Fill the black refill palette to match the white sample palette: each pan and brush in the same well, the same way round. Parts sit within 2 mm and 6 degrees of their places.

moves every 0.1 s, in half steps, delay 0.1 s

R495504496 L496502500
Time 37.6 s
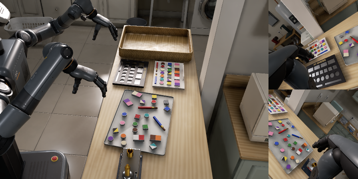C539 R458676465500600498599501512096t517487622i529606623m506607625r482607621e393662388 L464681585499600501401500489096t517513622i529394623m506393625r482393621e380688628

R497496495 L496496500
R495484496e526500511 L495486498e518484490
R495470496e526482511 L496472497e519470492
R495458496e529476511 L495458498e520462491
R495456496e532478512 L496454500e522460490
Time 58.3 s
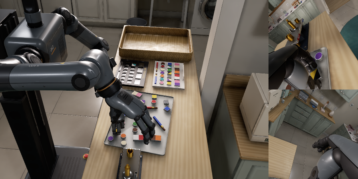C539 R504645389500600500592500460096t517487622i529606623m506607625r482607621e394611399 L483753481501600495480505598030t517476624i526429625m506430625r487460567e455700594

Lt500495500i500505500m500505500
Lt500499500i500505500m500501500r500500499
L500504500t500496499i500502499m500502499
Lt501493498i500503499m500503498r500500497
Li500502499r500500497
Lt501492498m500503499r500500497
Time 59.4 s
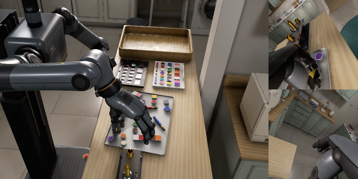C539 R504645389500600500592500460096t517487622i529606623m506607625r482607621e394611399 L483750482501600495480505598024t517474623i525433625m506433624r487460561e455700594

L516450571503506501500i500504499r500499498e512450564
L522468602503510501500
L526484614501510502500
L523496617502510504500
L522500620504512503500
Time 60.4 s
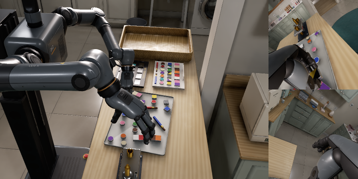C539 R504645389500600500592500460096t517487622i529606623m506607625r482607621e394611399 L493739535499600499495501600024t517474623i525433625m506434624r487459559e446669631

L518500620502510504500
L518500620504510503500
L518500620504510503500
L516500621502510504500
L513500620502512504500
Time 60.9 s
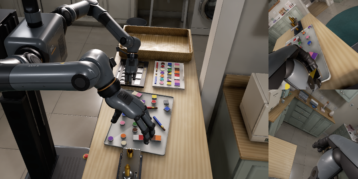C539 R504645389500600500592500460096t517487622i529606623m506607625r482607621e394611399 L498739567498600501504499600024t517474623i525433625m506434624r487459559e437657638

L513502620504512503500e489480506
L512504621504510503500e493484504
L511508615501508502500e498498501
L508524594501508502500
L505538568503506501500
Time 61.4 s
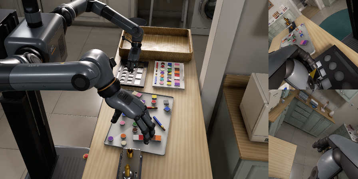C539 R504645389500600500592500460096t517487622i529606623m506607625r482607621e394611399 L501740600497600502514499599024t517474623i525433625m506434624r487459559e434653640

L502540538
L501530511
L500516500
hold
hold
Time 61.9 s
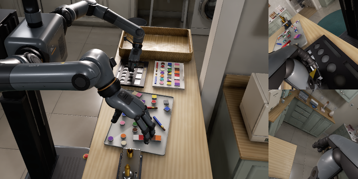C539 R504645390500600500592500460096t517487622i529606623m506607625r482607621e394611399 L502748610496600503517498599024t517474623i525433625m506434624r487459559e435658639

hold
L502506499
L503510496498502501500
L503508496
L501506497t500493499m500503499r500499499
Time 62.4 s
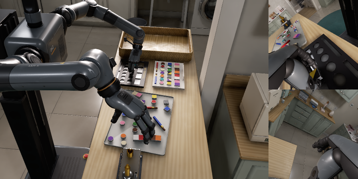C539 R504645390500600500592500460096t517487622i529606623m506607625r482607621e394611399 L503750609496600502518498598024t517474623i525433625m506434624r487459559e436659638

L501504497
L501504497t500495499i500503499
L501502497501500497500t500498500i500501500m500501500r500500501
L499502498499500494500t501500500i500499500m500499500r500501501
Lt500501500
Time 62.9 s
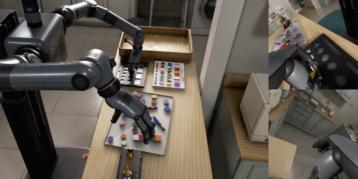C539 R504645389500600500592500460096t517487622i529606623m506607625r482607621e394611399 L503751609497600503518498598025t517475624i525433625m506434624r487458558e436660638

Lt500501499i500498500m500498500
Lt500502499i500497500m500497500
Lt500503500i500496500m500495500
hold
L498498501t500501500m500496501
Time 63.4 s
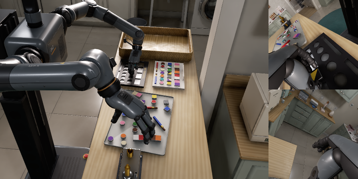C539 R504645389500600500592500460096t517487622i529606623m506607625r482607621e394611399 L503751609499600502518498598032t517478623i526429625m506430624r487459559e435660639

L498488501m500497501
L500478500t500499500i500499500r500500501
L502482499m500501500r500501503
Lm500501500r500501505
L500500500r500501505
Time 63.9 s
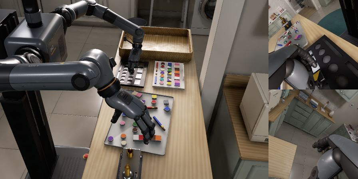C539 R504645389500600500592500460096t517487622i529606623m506607625r482607621e394611399 L503748608499600502518498598034t517478623i526428625m506428625r487459561e435658639

Li500501500r500500504
Lr500500503
hold
L500488496t500496500i499506500m500505500
L501468490
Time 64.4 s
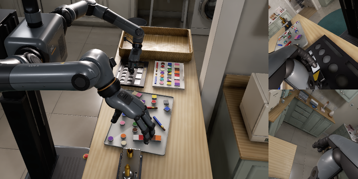C539 R504645390500600500592500460096t517487622i529606623m506607625r482607621e394611399 L503748608498600502518498598033t517478623i526429625m506428625r487460566e435658639

L510458465499498498500t500496500i499506500m500505500
L520466425500494500500t500496500m500504500
L527478399500494500500t500499500i500502500m500501500e528504489
L531490390500494500500t500495499i500503499m500503499r500500498
L532498387499494498500t500501500i500500499m500501500r500500501
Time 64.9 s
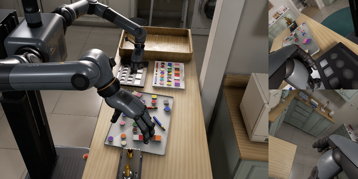C539 R504645390500600500592500460096t517487622i529606623m506607625r482607621e394611399 L507740591499600502514498599021t517472623i525436625m506435625r487460566e437656638

L530500388499494498500t500497499i500502499m500503499r500500499
L529500391499492498500t500500501i500498500m500499500r500500501
L529500391499492498500t500498500i500501500m500501500
L530500388499494498500t500496499i500502500m500502499r500499498e552528458
L532500387499494498500t500501500i500499500m500499500r500500501e554524452
